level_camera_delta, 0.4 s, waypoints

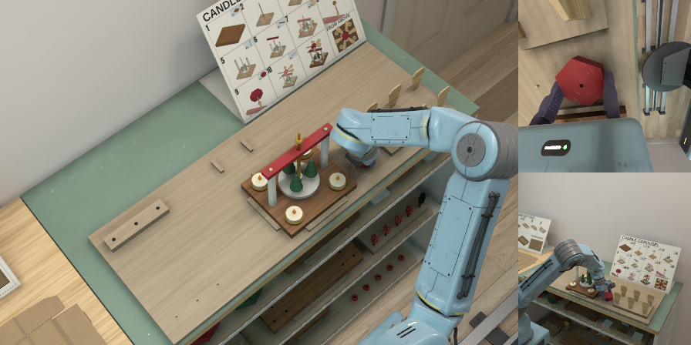R 195 1360 904, 27 94 23, 64 0 -77, 59. Base. Camera 1400, -4 84 54, 100 5 0

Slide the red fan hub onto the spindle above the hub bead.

R473345527500481500491 B500500500
